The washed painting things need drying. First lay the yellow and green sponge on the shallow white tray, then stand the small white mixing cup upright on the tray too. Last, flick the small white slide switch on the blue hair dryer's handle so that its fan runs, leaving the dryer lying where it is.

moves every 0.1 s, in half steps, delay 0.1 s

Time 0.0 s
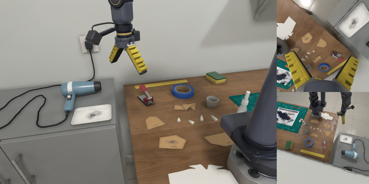C531 R486548361499600500432499574088e522471345

hold
R507502507501498502500
R520506518503494508500
R538510537505490514500
R553514553508486519500
R565520564513482518500
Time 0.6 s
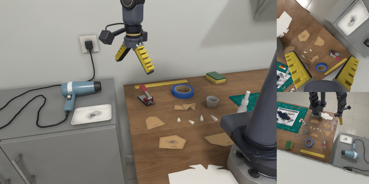C531 R492550367491600502429492570088e527470347

R573520568516478516500
R576522569517478513500
R578522567517480507500
R576520569520480503500
R577522570519480499497
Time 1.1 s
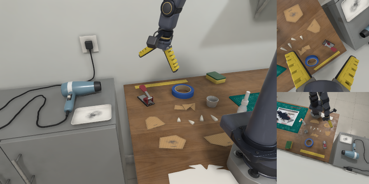C531 R512556385479597514419474552088e546471358

R576522571517480496500
R578522567513482493500
R578522567511482492500
R578522567513480491500
R578522567510480490500
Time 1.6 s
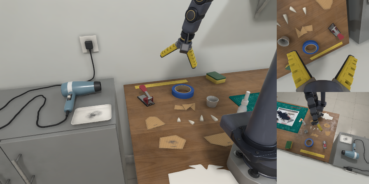C531 R533562404480595523410473533085e561475370

R579524566509482489500
R579524566509482489500
R578522567512480489500
R578522567512480489500
R579524566509482489497e565534540
